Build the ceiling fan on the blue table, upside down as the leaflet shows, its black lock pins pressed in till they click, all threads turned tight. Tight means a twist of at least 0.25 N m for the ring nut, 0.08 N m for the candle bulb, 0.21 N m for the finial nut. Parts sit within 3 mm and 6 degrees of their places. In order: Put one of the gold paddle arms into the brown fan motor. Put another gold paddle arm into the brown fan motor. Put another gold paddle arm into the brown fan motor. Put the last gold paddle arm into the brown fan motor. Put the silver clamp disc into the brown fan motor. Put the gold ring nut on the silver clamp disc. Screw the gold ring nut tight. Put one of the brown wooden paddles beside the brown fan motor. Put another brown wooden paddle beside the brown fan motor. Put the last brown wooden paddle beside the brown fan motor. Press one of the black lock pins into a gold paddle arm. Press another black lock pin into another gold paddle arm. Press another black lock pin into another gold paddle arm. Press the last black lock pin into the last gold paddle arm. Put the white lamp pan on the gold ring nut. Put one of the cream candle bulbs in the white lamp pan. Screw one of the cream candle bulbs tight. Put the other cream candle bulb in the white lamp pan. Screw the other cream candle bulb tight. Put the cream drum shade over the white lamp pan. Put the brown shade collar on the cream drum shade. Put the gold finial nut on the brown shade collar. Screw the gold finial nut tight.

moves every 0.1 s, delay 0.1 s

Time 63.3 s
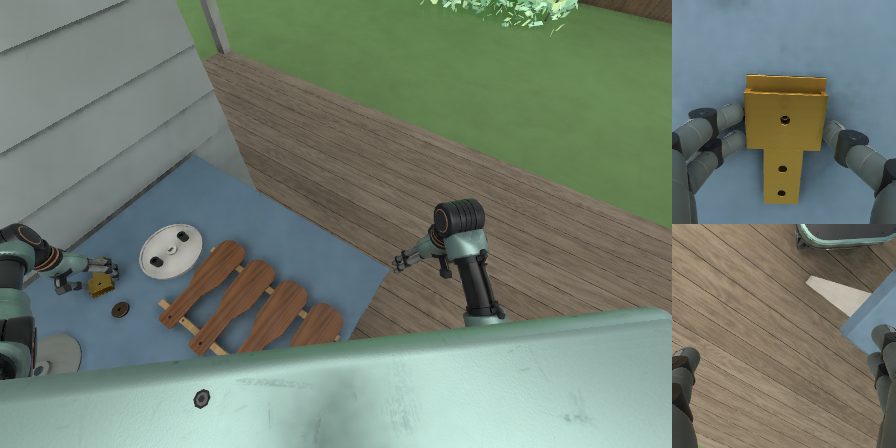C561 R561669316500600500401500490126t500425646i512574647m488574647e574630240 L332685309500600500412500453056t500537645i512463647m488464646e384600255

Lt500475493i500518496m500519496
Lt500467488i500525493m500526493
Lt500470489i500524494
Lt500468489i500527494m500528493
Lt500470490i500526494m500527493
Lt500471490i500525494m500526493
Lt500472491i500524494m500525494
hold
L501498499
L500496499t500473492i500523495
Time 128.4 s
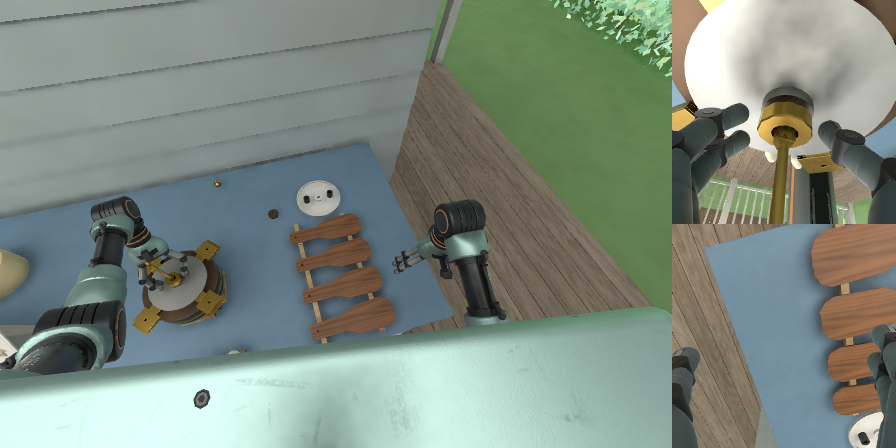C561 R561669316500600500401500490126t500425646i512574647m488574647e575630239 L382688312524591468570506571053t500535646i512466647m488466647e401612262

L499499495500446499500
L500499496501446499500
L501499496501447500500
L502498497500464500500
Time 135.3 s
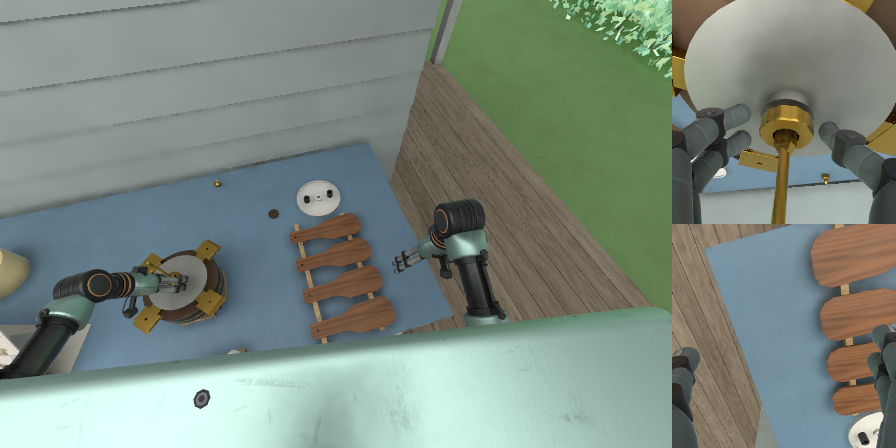C560 R561669316500600500401500490126t500425646i512574647m488574647e574630241 L383688311510591540401506509052t500535645i512467646m488467647e388607214

L503499500500463500500
L503499500500459500500
L502499500500456500500
L502499501500452500500
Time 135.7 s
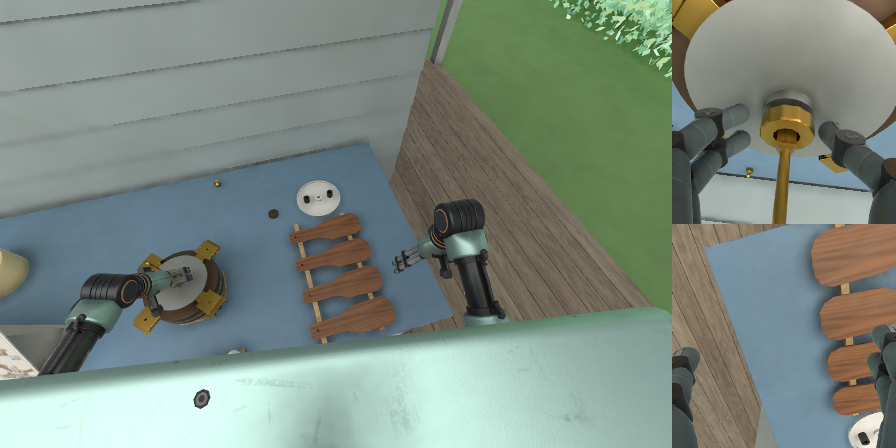C560 R561669316500600500401500490126t500425646i512574647m488574647e574630240 L383688312486591539412506453052t500535645i512466646m488466647e398615213

L502499502500449500500
L502499503500445500500
L501499503500444500500
L501499502500445501500
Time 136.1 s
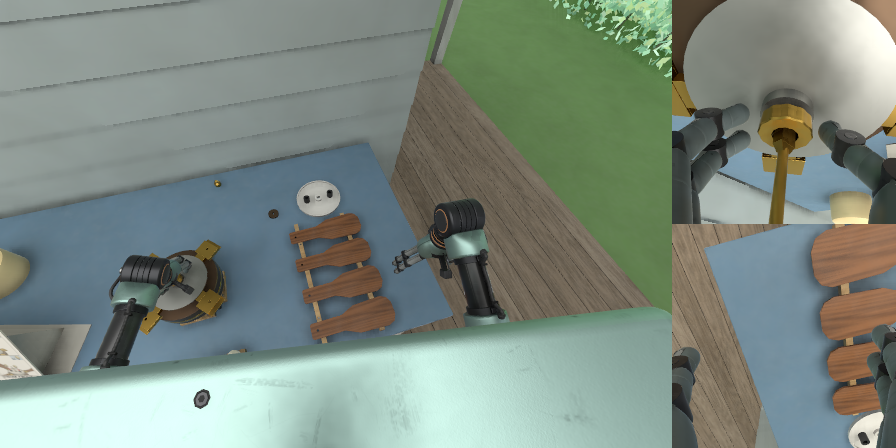C560 R561669316500600500401500490126t500425646i512574647m488574647e574630240 L383688312464591518470507405052t500535645i512466646m488466647e413625226

L500499502500446501500
L499499502500446500500
L498499502500446499500
L498499501500446500500
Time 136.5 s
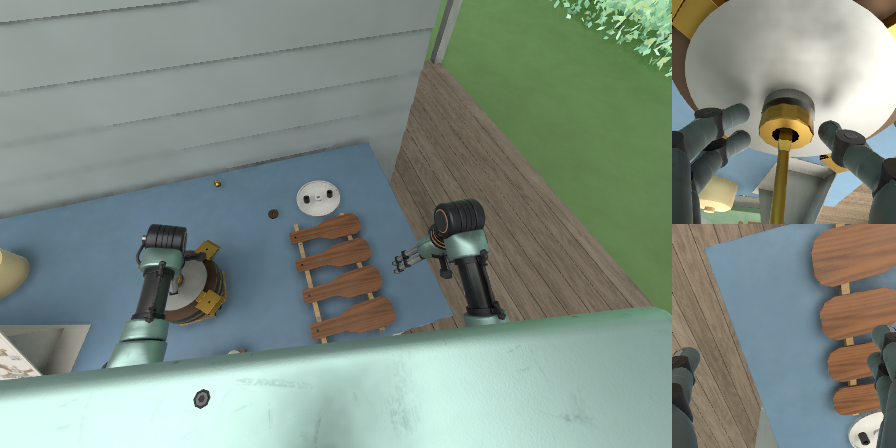C561 R561669316500600500401500490126t500425646i512574647m488574647e574630240 L382688313462591485550507414052t500535645i512466646m488466647e417626246

L498498500500446500500
L497498500500446500500
L496499500500446500500
L497499499501446500500
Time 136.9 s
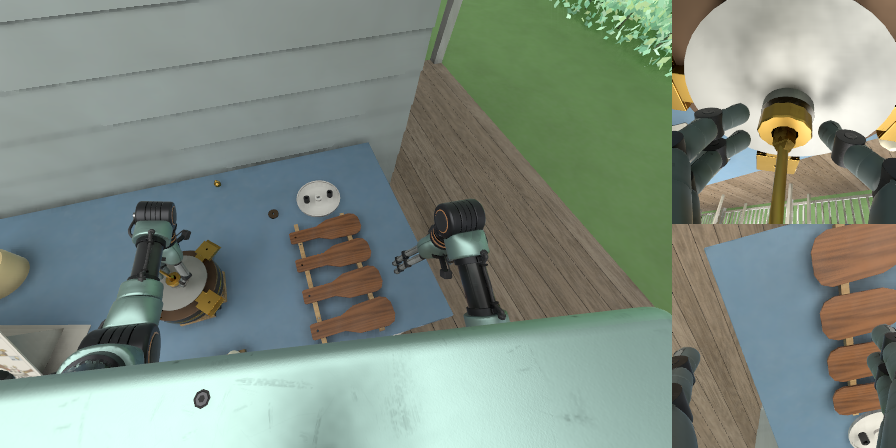C561 R561669316500600500401500490126t500425646i512574647m488574647e574630240 L382688313485591462597506476052t500535645i512466646m488466647e412619261

L497498498501445500500
L497499497500446500500
L497499497500446500500
L499499496501446500500
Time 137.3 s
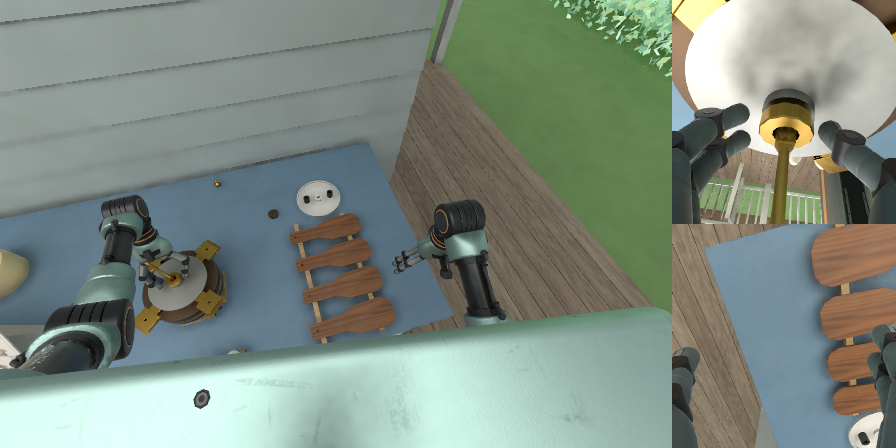C561 R561669316500600500401500490126t500425646i512574647m488574647e575630239 L382688312517591463583507555052t500535645i512466646m488466647e402612264

L499498496501445500500
L500498495501446500500
L500499495500445500500
L501499496500455499500
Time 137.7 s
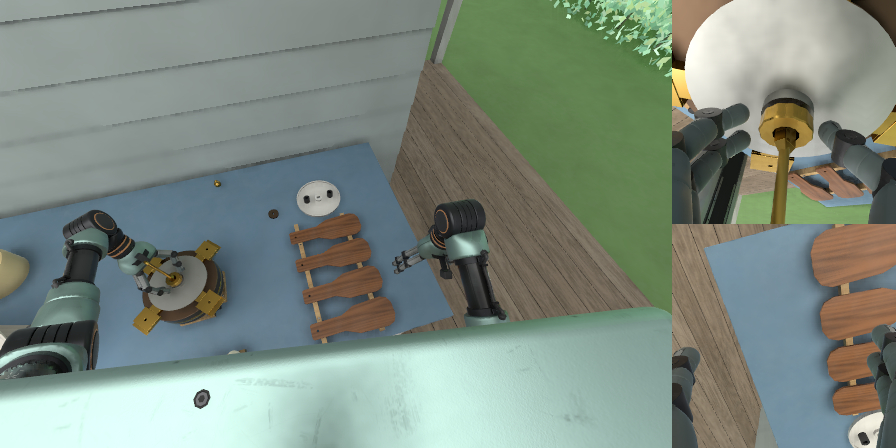C561 R561669316500600500401500490126t500425646i512574647m488574647e575630240 L382688311538592488517506598052t500535645i512466646m488466647e393612248

L502499498501474499500
L502499499
hold
hold
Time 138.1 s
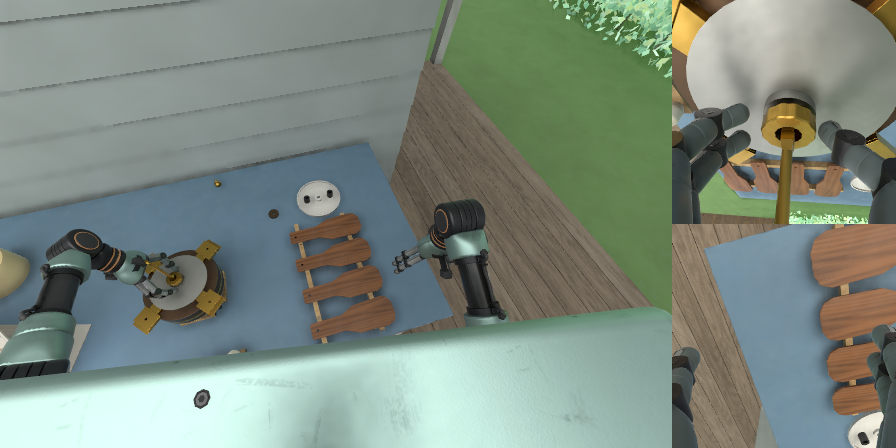C560 R561669316500600500401500490126t500425646i512574647m488574647e575630240 L382688312541591501484506599052t500535645i512466646m488466647e391612242

hold
L500499498500501500500t500498500i500502500m500503500
Lt500489500i500510500m500511500
L501498499500501500500t500496500i500503500m500504499
